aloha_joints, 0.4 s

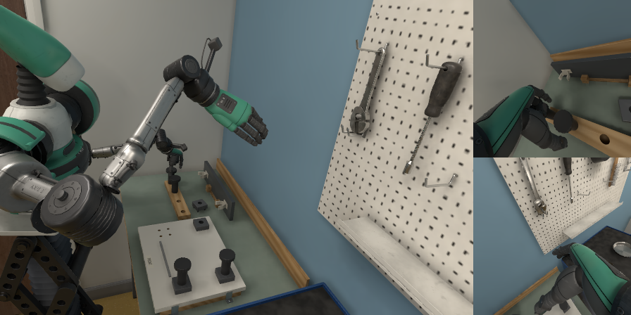R joints 94 46 -57 104 -114 85 -73, 536 -108 575, 34 66 -67, 82 -56 -13, 96, tips 15 -12 123, 21 106 124, 4 106 125, -13 107 122, -28 104 102. L joints -14 27 20 115 1 -85 55, 358 487 105, 1 -2 -100, -47 -88 1, 54, tips 15 1 125, 15 -94 126, 7 -44 74, -10 -40 66, -21 -40 59. Torso joints 450. Base. Camera 384 -870 852, 17 88 -44, 98 -13 11
[-0.248, 0.468, 0.342, 2.003, 0.026, -1.479, 0.953, 0.57, 0.015, 0.001, 0.125, 0.015, -0.094, 0.126, 0.007, -0.044, 0.074, -0.010, -0.040, 0.066, -0.021, -0.040, 0.059, 1.648, 0.798, -0.994, 1.817, -1.982, 1.490, -1.275, 1.00, 0.015, -0.012, 0.123, 0.021, 0.106, 0.124, 0.004, 0.106, 0.125, -0.013, 0.107, 0.122, -0.028, 0.104, 0.102, 0.450, 0.000, 0.000, 0.000]

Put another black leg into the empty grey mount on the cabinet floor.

[-0.249, 0.463, 0.331, 1.981, 0.005, -1.465, 0.961, 0.57, 0.015, 0.001, 0.124, 0.015, -0.094, 0.126, 0.007, -0.044, 0.074, -0.010, -0.040, 0.066, -0.022, -0.040, 0.059, 1.648, 0.797, -0.995, 1.815, -1.982, 1.489, -1.276, 1.00, 0.015, -0.012, 0.123, 0.021, 0.106, 0.124, 0.004, 0.106, 0.125, -0.013, 0.107, 0.122, -0.028, 0.104, 0.102, 0.450, 0.000, 0.000, 0.000]
